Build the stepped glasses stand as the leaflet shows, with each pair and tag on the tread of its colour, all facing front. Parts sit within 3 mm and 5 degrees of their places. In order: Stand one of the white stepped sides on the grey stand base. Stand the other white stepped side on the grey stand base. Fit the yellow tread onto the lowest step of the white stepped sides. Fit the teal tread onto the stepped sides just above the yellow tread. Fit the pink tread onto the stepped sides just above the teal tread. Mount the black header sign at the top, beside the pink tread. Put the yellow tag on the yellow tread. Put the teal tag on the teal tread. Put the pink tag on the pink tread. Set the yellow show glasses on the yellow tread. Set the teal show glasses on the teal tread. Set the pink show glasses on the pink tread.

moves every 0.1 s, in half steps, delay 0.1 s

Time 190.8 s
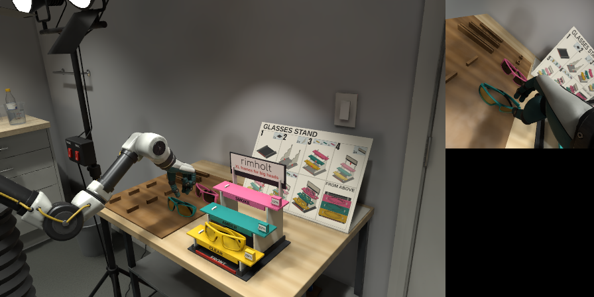C519 R456622507500600500567500574018t515530624i524563626m506563625r490541566l479539560e382611448

R480546510
R492544504t500505500i499494500m500495500
R497526501t500505500i499494500m500495500
Rt500505500i500494500m500495500
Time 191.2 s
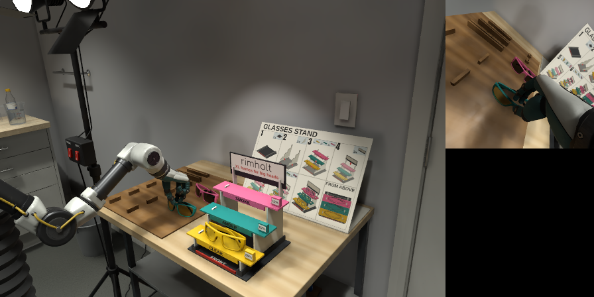C519 R453632509500600500567500575006t515536625i524557626m506558625r490541566l479539560e378614448

Rt500500499i500494500m500495500
Rt500503499i500497499m500499499
Rt501509497i499496498m500498498r500500498l500500498
Rt501511497r500500497l501500497
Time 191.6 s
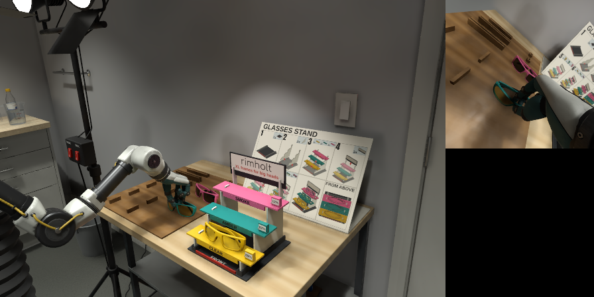C519 R453632509500600500567500575003t515536625i524553626m507554625r490541566l479539559e378614448

Rr500500497
Rm499496498r500500497l501501497
Ri498495498r500500497
Rr500500497l500500498
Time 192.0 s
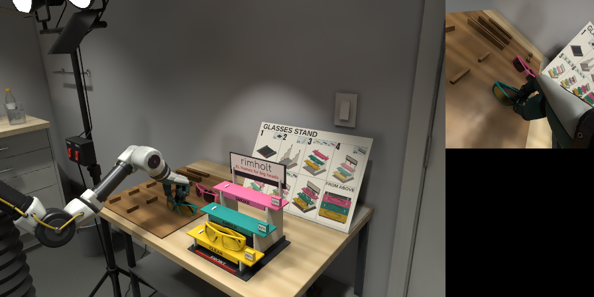C519 R453632509500600500567500575002t515538624i524554626m506555625r490541562l479540556e378614448

Rm500496499r500500497l500500498
R498484499
R498466499
R501442492500502500500r499501499l500501499
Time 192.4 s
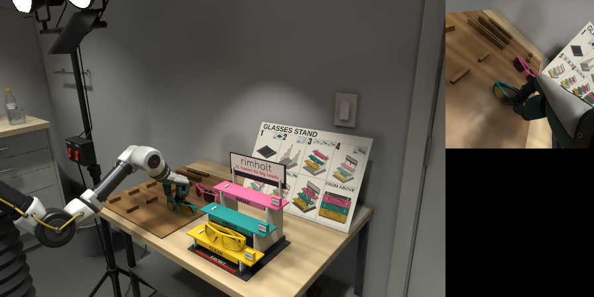C519 R453631509500600500567500575002t515538624i524553626m506555626r490540559l479540553e379614448

R507420481
R517408464499506502500
R527408444497510503500r500501499
R532414429497512503500
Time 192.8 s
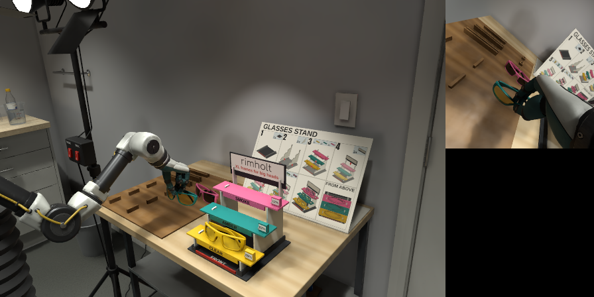C519 R456616504499600499569501572002t515538624i523553626m506555626r490541558l478541553e387608445

R536418419497514503500
R534426417497514503500
R529432419495514502500
R520446433495512502500
